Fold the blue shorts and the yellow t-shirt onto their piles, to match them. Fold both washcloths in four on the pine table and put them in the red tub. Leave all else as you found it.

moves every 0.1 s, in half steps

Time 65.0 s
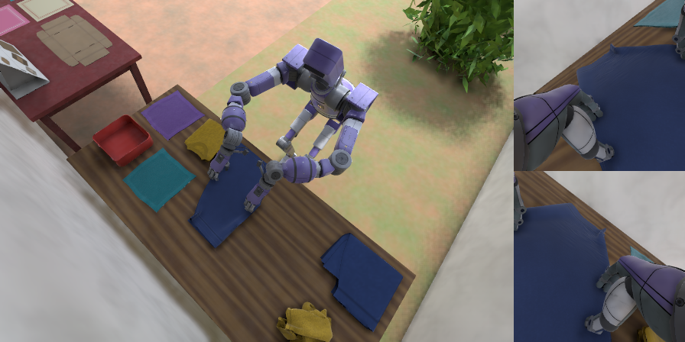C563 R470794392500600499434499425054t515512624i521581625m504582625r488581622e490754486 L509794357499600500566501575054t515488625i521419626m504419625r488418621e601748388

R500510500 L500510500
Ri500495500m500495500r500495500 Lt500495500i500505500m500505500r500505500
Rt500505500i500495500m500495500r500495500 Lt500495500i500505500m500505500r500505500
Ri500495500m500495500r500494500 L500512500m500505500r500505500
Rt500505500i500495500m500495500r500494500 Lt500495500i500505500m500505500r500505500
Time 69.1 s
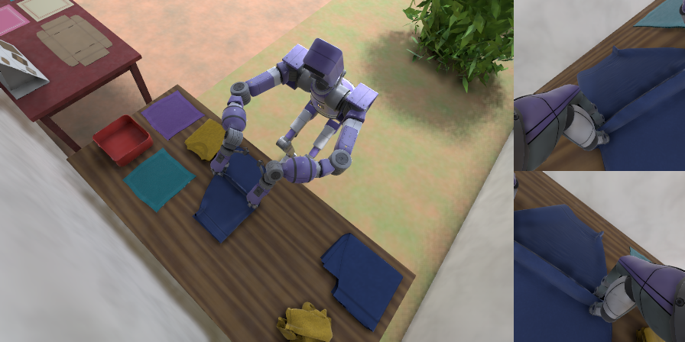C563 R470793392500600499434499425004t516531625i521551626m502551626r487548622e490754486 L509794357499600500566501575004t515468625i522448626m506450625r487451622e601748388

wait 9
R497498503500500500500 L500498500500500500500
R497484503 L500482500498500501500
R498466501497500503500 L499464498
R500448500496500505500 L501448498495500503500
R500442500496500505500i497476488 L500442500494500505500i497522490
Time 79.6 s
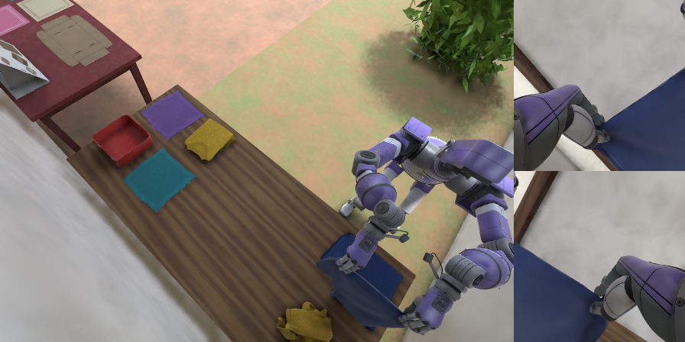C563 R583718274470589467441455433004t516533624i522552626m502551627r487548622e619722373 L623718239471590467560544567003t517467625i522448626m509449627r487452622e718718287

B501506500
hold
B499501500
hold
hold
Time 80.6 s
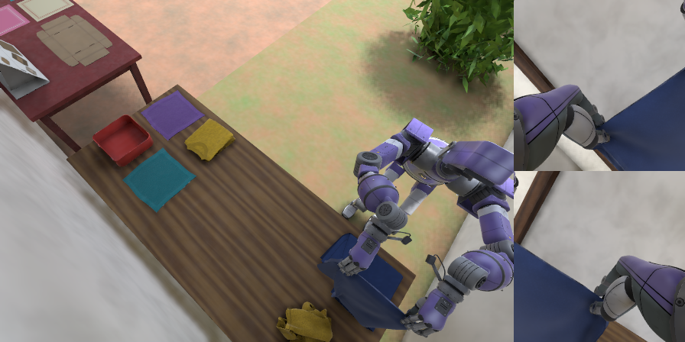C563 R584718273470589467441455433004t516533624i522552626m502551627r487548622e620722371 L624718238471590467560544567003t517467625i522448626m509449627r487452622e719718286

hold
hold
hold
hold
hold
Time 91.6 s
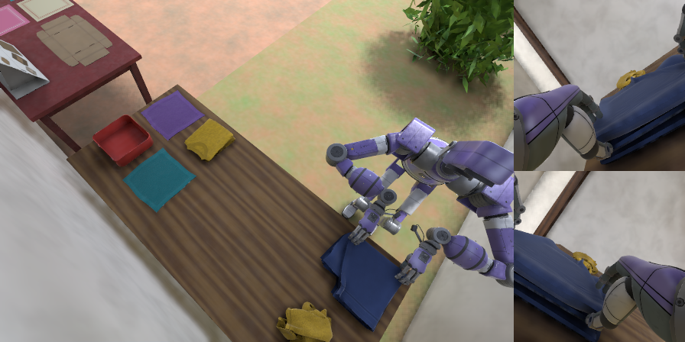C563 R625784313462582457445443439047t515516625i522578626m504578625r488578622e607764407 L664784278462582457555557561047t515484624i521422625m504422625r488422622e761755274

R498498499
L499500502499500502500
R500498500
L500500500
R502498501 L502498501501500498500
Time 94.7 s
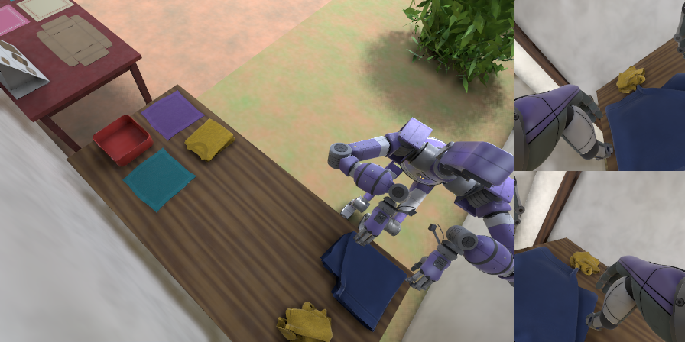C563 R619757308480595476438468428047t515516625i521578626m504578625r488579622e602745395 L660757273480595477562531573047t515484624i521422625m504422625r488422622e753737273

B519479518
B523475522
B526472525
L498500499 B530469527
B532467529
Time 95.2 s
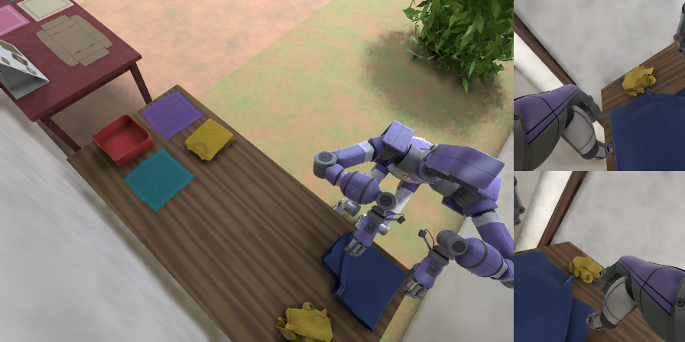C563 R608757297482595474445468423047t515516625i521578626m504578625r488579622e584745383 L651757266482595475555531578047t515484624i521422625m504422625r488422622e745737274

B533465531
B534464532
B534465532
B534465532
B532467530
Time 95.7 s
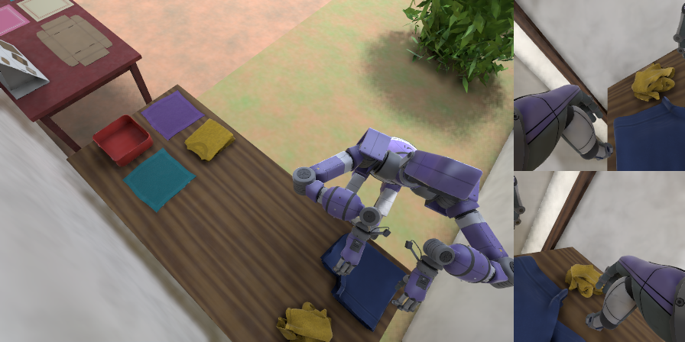C563 R594757280485595472455469416047t515516625i521578626m504578625r488579622e561745363 L641757255485595473545531584047t515484624i521422625m504422625r488422622e734737274

B530468528
B527471525
B524474523
B520478520
B516483515
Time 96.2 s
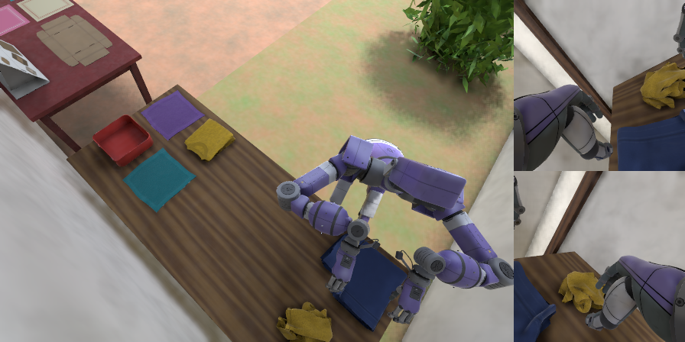C563 R586757267488595471462469413047t515516625i521578626m504578625r488579622e544745346 L635757246488595472538531587047t515484624i521422625m504422625r488422622e725737274

R504498501 B512487511
B508492507
hold
hold
hold
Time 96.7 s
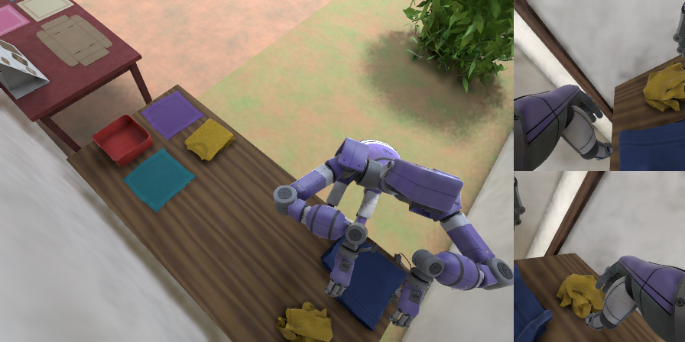C563 R585757265488595471464468412047t515516625i521578626m504578625r488579622e541745341 L634757244488595471536531588047t515484624i521422625m504422625r488422622e722737273

hold
hold
hold
hold
R479500500499494502500t500503500i500497500m500497500r500497500
R454502499497488503500t500504499m500499500
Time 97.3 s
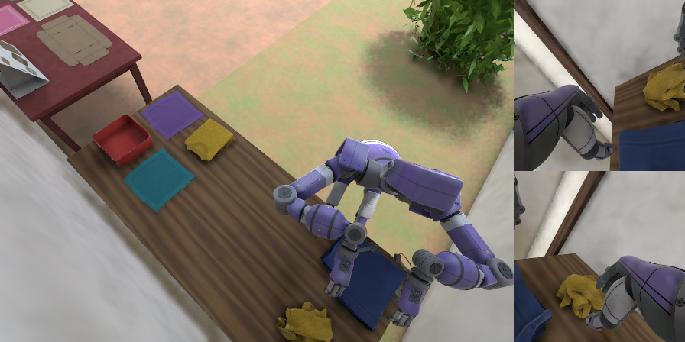C563 R583757264488595470466468412046t515516625i521578626m504578625r488578622e540745343 L634757244488595471536531588047t515484624i521422625m504422625r488422622e722737273

R432504497495482503500t500510498i499494499m500498499
R416506494496476505500t500501500i500499500m500499500
R415508490496474507500
R419510486494474505500
R422512481494476505500t500498500e483504558
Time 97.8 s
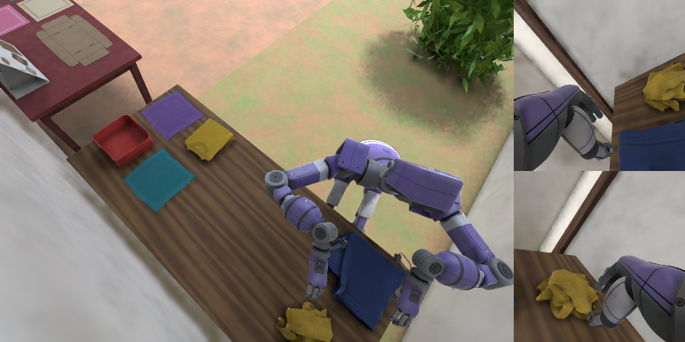C563 R562758262491593465487464408040t515520625i521575626m504575625r488576622e532749361 L634757244488595471536531588047t515484624i521422625m504422625r488422622e722737273

R426514476494476507500
R436516469492476506500
R440518462493474504500
R447522459494474505500
R450528456494474505500
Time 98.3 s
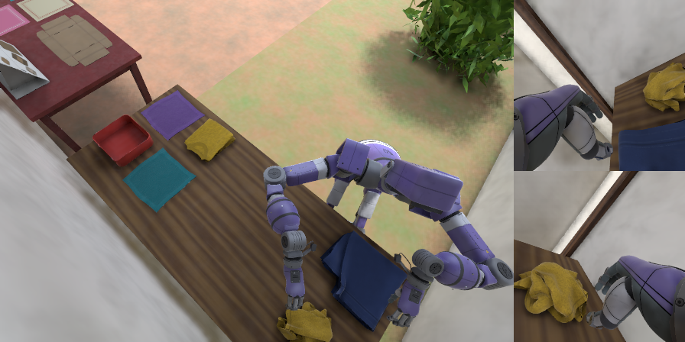C563 R545763253496591458511459410041t515519624i521575626m504575625r488576622e531751365 L634757244488595471536531588047t515484624i521422625m504422625r488422622e722737273

R450534452492474506500
R448540451492474506500
R450546452493474504500
R452548452493476504500
R462542460494480505500
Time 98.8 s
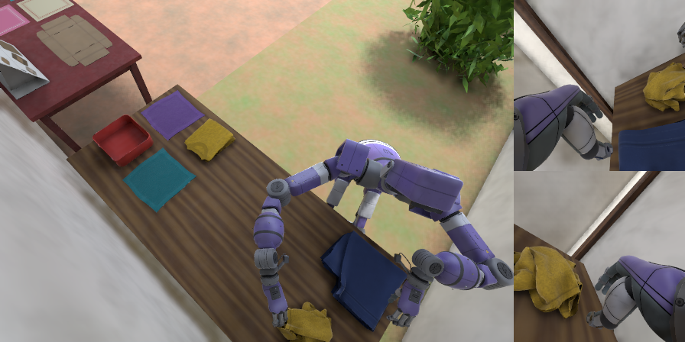C563 R532774239504588452533454418041t515519624i521575626m504575625r488576622e537757351 L634757244488595471536531588047t515484624i521422625m504422625r488422622e722737273

R475530472496486505500
R487514488
hold
hold
hold
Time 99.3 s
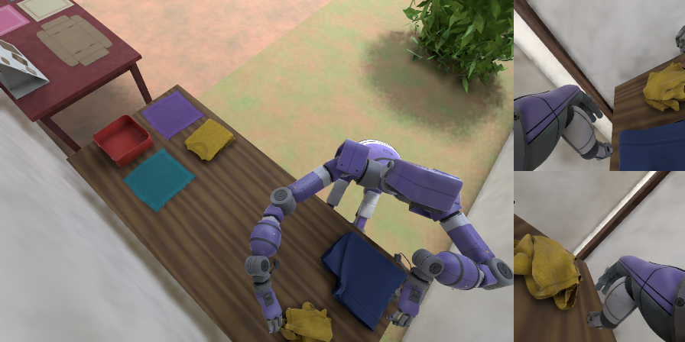C563 R529778236505587451539453421041t515519624i521575626m504575625r488576622e540758345 L634757244488595471536531588047t515484624i521422625m504422625r488422622e722737273

R510506503494496498500
R521510506489494495500
R529514509486492492500
R533514508482490490500
R533514501482490490500
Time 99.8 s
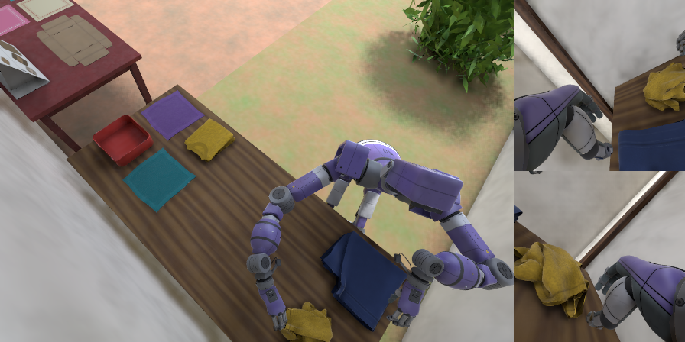C563 R535780237513581443541443429041t515519624i521575626m504575625r488576622e540765349 L634757244488595471536531588047t515484624i521422625m504422625r488422622e722737273

R529512492483490489500
R528510483486492492500
R528510477491494495500e516510480
R527506473495496496500
R527504473495496496500
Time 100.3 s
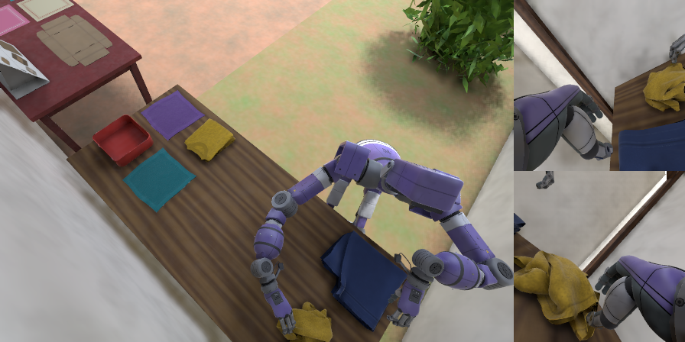C563 R543782232522573435541433439041t515519624i521575626m504575625r488576622e544771345 L634757244488595471536531588047t515484624i521422625m504422625r488422622e722736273

R523504478495498496500
R515502484
R509500492
hold
hold
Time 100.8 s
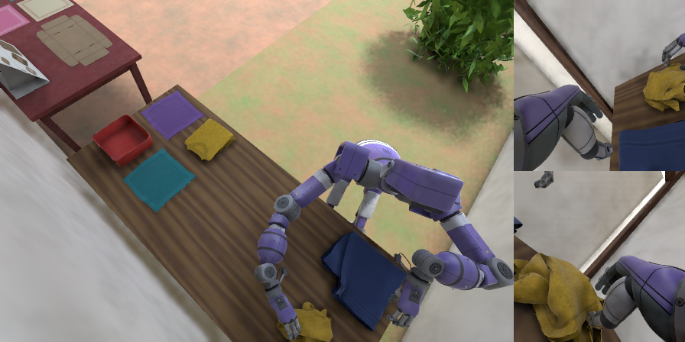C563 R547783228524571434541431440041t515519624i521575626m504575625r488576622e547772342 L634757244488595471536531588047t515484624i521422625m504422625r488422622e722737273

hold
Rt500505500i500494500m500495500r500495500
R499502498
Ri500494500m500495500r500495500
R501502498t500504500i500494500m500495500r500495500
R502504499t500504500i500494500m500495500r500495500
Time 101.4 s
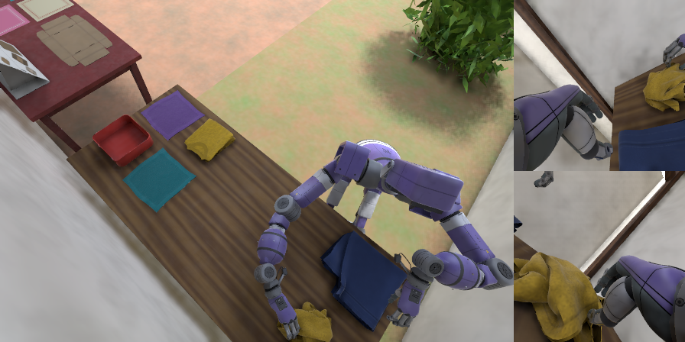C563 R547783228524571434541431440030t515524624i521568626m504569625r488570622e547772341 L634757244488595471536531588047t515484624i521422625m504422625r488422622e722737273

Ri500493500m500495500r500495500
R500504500t500504500i500493500m500495500r500495500
Rt500504500i500493499m500495500r500495500
Rt500504500i500493499m500495500r500495500
R501500498t500505500i500494500m500495500r500495500
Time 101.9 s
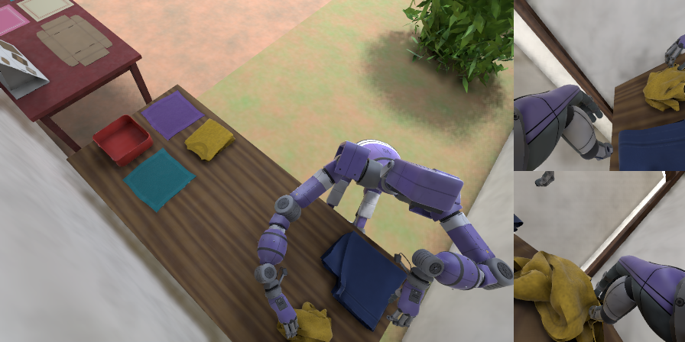C563 R547784228524571434541431440015t515529624i521557625m504561625r488562622e547772341 L634757244488595471536531588047t515484624i521422625m504422625r488422622e722737273

Rt500505500m500495500r500495500
R500500500t500505500i499495500m500495500r500494500
Rt499505500i499494499m500495500r500494500
Rt499505500i500494499m500495500r500494500
Rt500506500i500495499m500495500r500494500
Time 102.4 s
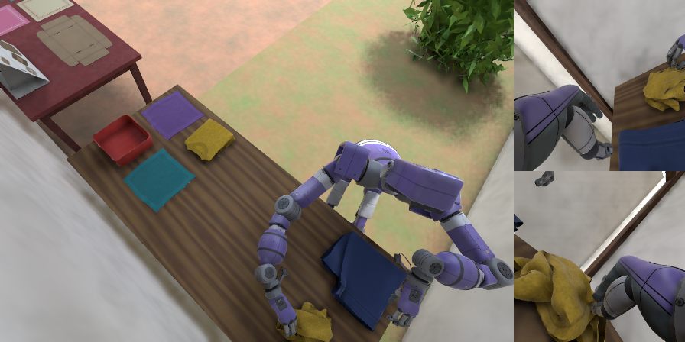C563 R547784228524571434541431440002t515535625i521551626m504554625r488553622e547772341 L634757244488595471536531588047t515484624i521422625m504422625r488422622e722737273

Rt500507500m500495500r500494500
Rt500508499m500494499
Rt501510497i499494498m500497499
Rt502523491i498486494m500494496
Rt504535484i497480491m501491495
Rt505538481i498477489m501489494
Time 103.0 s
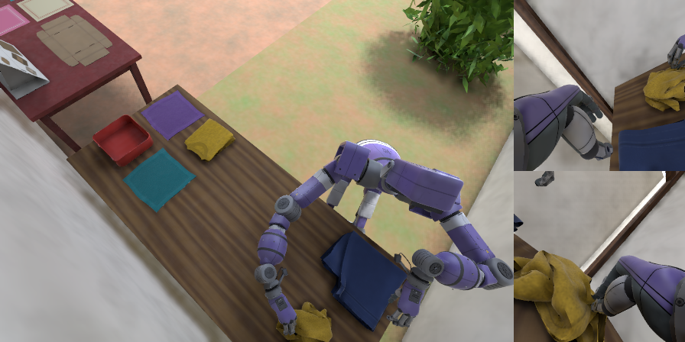C563 R547784228524571434541431440000t514537625i519550626m504550626r488547622e547772341 L634757244488595471536531588047t515484624i521422625m504422625r488422622e722737273

hold
hold
hold
hold
R501482502
R501460504502502499500
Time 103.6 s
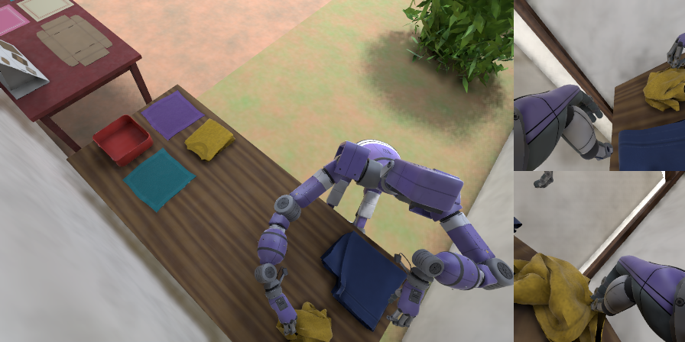C563 R547781228524571434541431440000t515538625i521549625m505551626r488547622e547772341 L634757244488595471536531588047t515484624i521422625m504422625r488422622e722737273

R502440507504504499500
R501430511504504499500
R502422515504506499500e471458521
R501422517505508497500e472456525
R500424521503510497500t505537481e473458527
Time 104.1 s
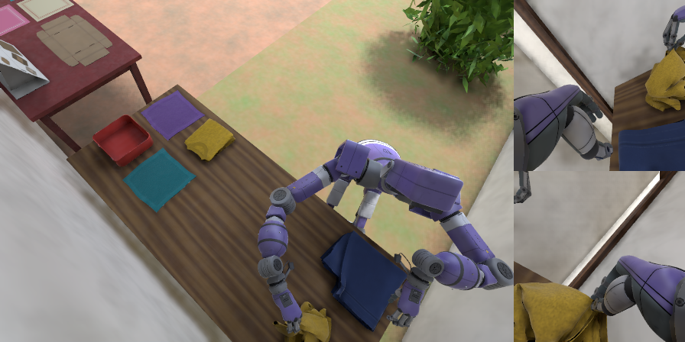C563 R547762232521574436536433435000t515538625i521549625m505551626r488547622e540762346 L634757244488595471536531588047t515484624i521422625m504422625r488422622e722737273

R501426525501510496500
R500426529501512496500
R497430530501512496500
R498444527501510498500
R499462518501506498500
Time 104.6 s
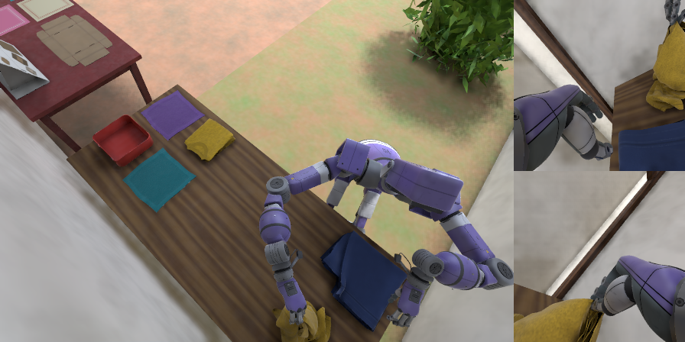C563 R547745239516574434527433431000t515538625i522549625m505551626r488547622e535753354 L634757244488595471536531588047t515484624i521422625m504422625r488422622e722737273

R500480508
hold
hold
hold
hold
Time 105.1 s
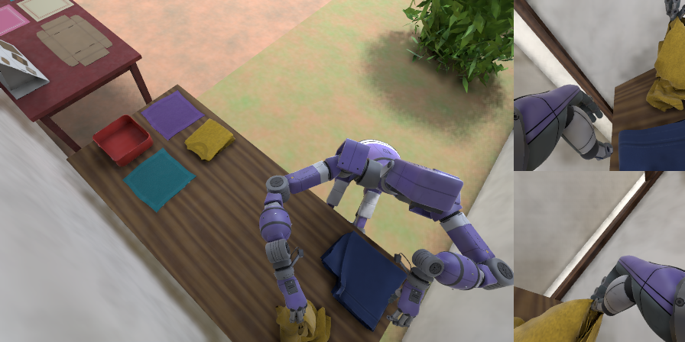C563 R547743239516574434526433431000t515538625i522549625m505551626r488547622e534752355 L634757244488595471536531588047t515484624i521422625m504422625r488422622e722737273

R500500500500502500500
hold
hold
hold
hold
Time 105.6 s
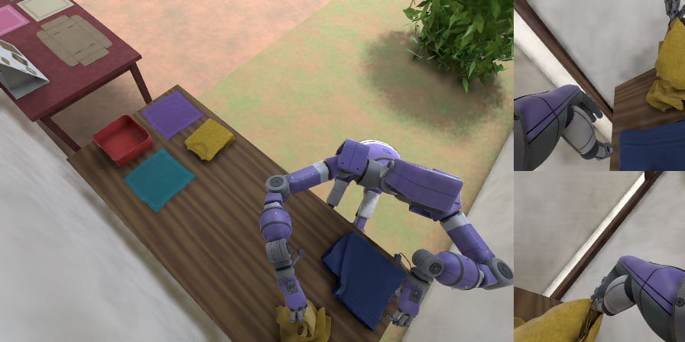C563 R547743239515574434526433431000t515538625i522549625m505551626r488547622e534751355 L634757244488595471536531588047t515484624i521422625m504422625r488422622e722737273

hold
hold
hold
hold
hold
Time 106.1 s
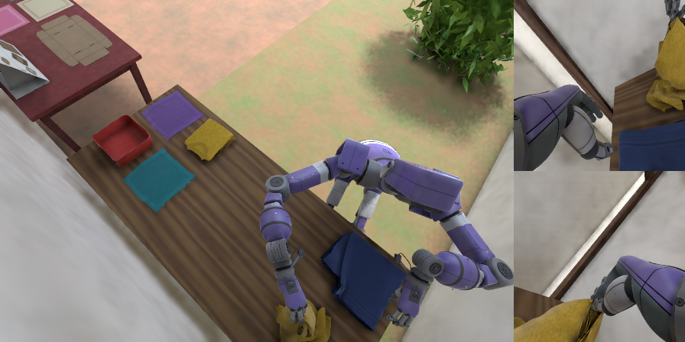C563 R547743239515574434526433431000t515538625i522549625m505551626r488547622e534751355 L634757244488595471536531588047t515484624i521422625m504422625r488422622e722737273

hold
hold
hold
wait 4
R496480505498500499500
R495458511495502496500
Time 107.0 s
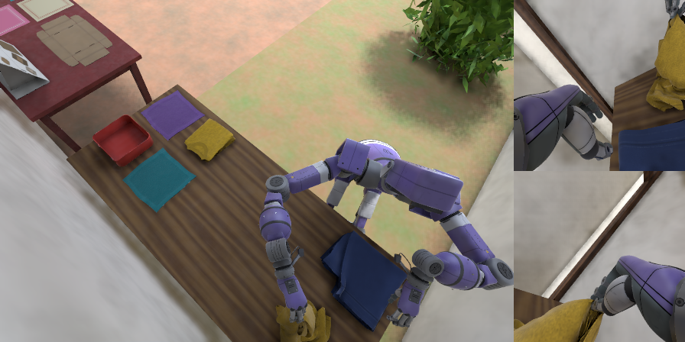C563 R546740240516573433525432431000t515538625i522549625m505551626r488547622e534751355 L634757244488595471536531588047t515484624i521422625m504422625r488422622e722737273

R491438516493506496500e494476515
R490426518491506495500e493470517
R492420521489506495500
R489420522490506493500
R489420522490506493500
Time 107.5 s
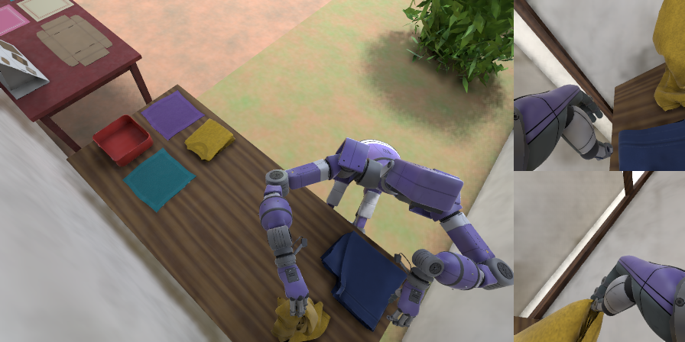C563 R544720245516566426518425437000t515539625i522549625m505551626r488547622e532744359 L634757244488595471536531588047t515484624i521422625m504422625r488422622e722737273

R488418526489506495500
R490420526489506495500
R490420526489506495500e498474514
R490420526489506495500e499470512
R490422528489506495500
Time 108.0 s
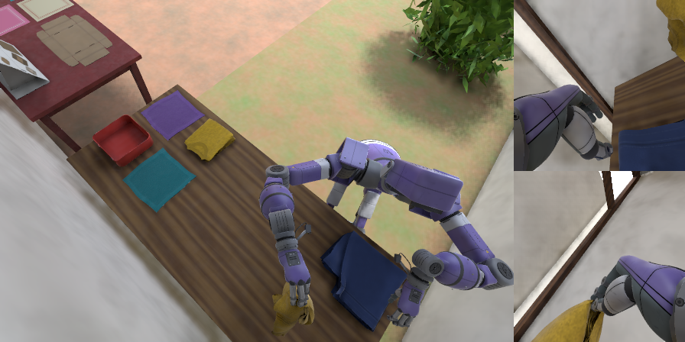C563 R541698252514557419511418444000t514539625i521549625m505551626r488547622e532737361 L634757244488595471536531588047t515484624i521422625m504422625r488422622e722737273

R490422528488508497500
R491422531488508499500
R492424533488508499500
R490426533488508499500
R490426533487508500500
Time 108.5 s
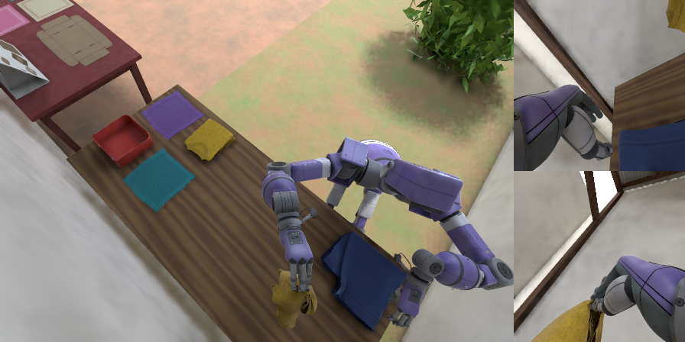C563 R538676260509548413505412452000t514539625i521549625m505551626r488547622e532731363 L634757244488595471536531588047t515484624i521422625m504422625r488422622e722737273

R492424535487508500500e503470509
R493424538488508499500
R492424539488508499500
R491426539488508499500
R491428539488508499500
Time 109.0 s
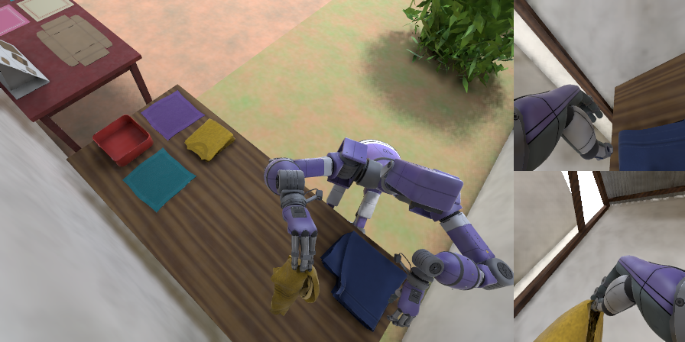C563 R535655270503538407501407462000t514539625i521549625m505551626r488547622e534723364 L634757244488595471536531588047t515484624i521422625m504422625r488422622e722737273

R495444532492506500500
R496462522494504500500
R497482510
hold
R500500500
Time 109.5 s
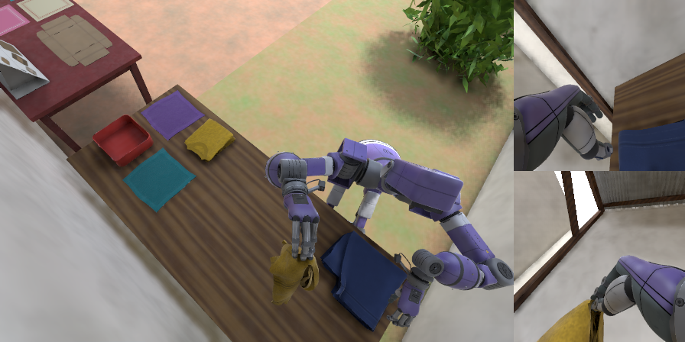C563 R534648274501534406500406466000t514539625i521549625m505551626r488547622e535719364 L634757244488595471536531588047t515484624i521422625m504422625r488422622e722737273

hold
hold
hold
hold
hold
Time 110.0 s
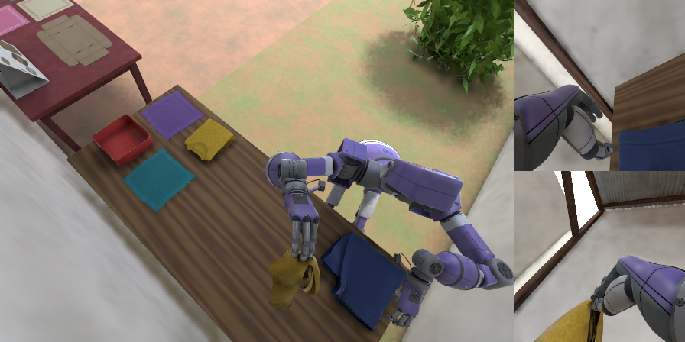C563 R534648274501534406500406466000t514539625i521549625m505551626r488547622e535719364 L634757244488595471536531588047t515484624i521422625m504422625r488422622e722737273

hold
hold
hold
hold
hold
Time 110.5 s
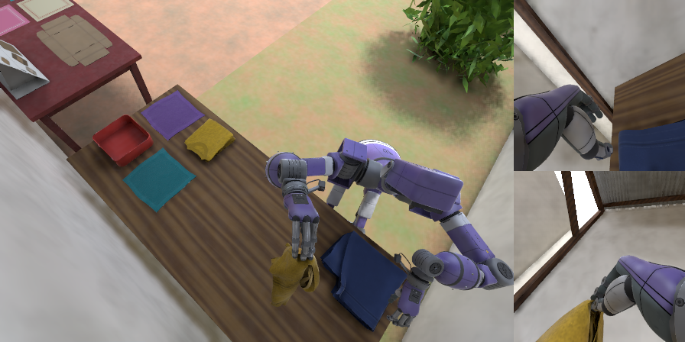C563 R534648274500534406500406466000t514539625i521549625m505551626r488547622e535719364 L634757244488595471536531588047t515484624i521422625m504422625r488422622e722737273

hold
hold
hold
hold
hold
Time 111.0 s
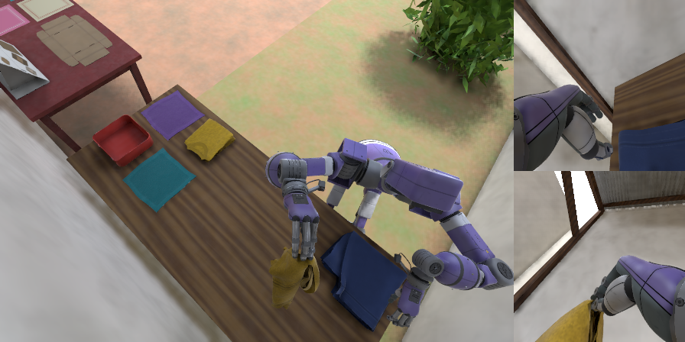C563 R534648274500534406500406466000t514539625i521549625m505551626r488547622e535719364 L634757244488595471536531588047t515484624i521422625m504422625r488422622e722737273

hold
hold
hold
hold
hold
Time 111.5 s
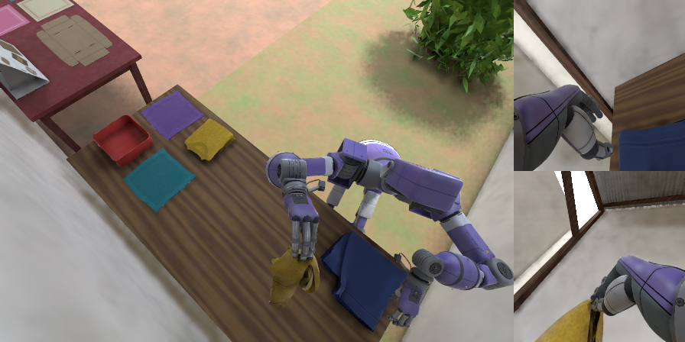C563 R534648274501534406500406466000t514539625i521549625m505551626r488547622e535719364 L634757244488595471536531588047t515484624i521422625m504422625r488422622e722737273

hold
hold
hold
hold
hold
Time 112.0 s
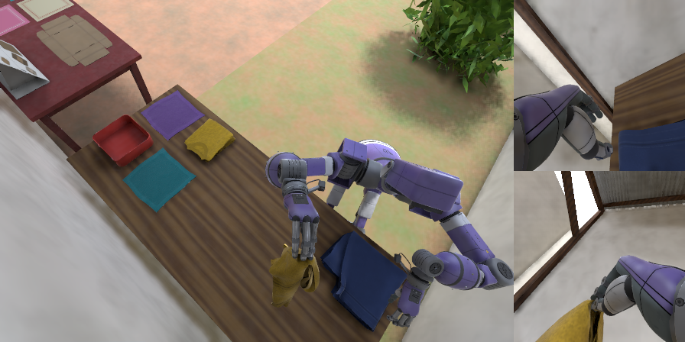C563 R534648274501534406500406466000t514539625i521549625m505551626r488547622e535719364 L634757244488595471536531588047t515484624i521422625m504422625r488422622e722737273

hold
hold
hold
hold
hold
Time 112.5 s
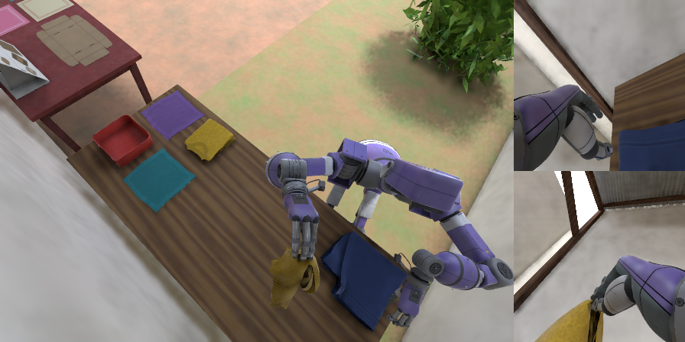C563 R534648274501534406500406466000t514539625i521549625m505551626r488547622e535719364 L634757244488595471536531588047t515484624i521422625m504422625r488422622e722737273

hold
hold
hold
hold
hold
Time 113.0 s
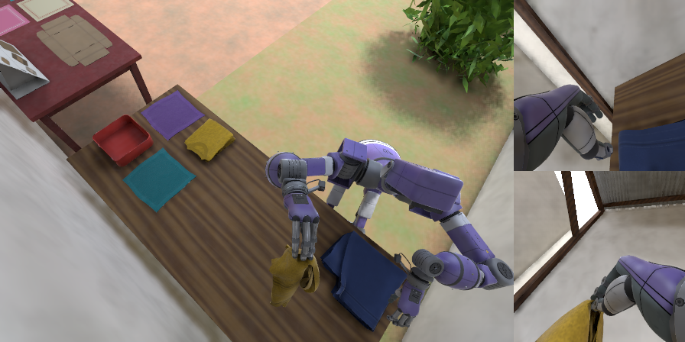C563 R534648274501534406500406466000t514539625i521549625m505551626r488547622e535719364 L634757244488595471536531588047t515484624i521422625m504422625r488422622e722737273

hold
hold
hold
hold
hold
